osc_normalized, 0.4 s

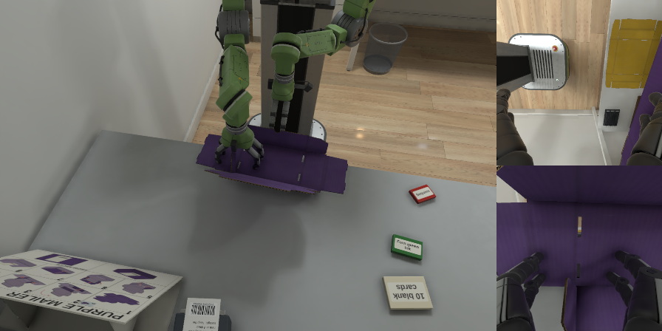R 540 -90 817, 1 1 -100, 0 100 1, 107, tips 19 -61 147, 18 61 146, -18 51 147, -18 -63 146. L 332 10 835, 0 0 -100, 100 -1 0, 126, tips 18 100 128, 18 -100 130, -18 -103 129, -18 99 131. Base. Camera 1117 87 1643, -55 -15 -82, -21 98 -3

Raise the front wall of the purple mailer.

[0.004, 0.000, -0.003, 0.000, 0.000, 0.000, -0.68, -0.001, 0.006, -0.003, 0.000, -0.008, 0.002, 0.000, -0.042, 0.010, 0.000, 0.053, 0.010, 0.235, 0.073, 0.065, 0.000, 0.000, 0.000, -1.00, 0.001, -0.017, 0.017, 0.000, 0.000, 0.000, 0.000, 0.000, 0.000, 0.000, 0.015, -0.013, 0.000, 0.000, 0.000]
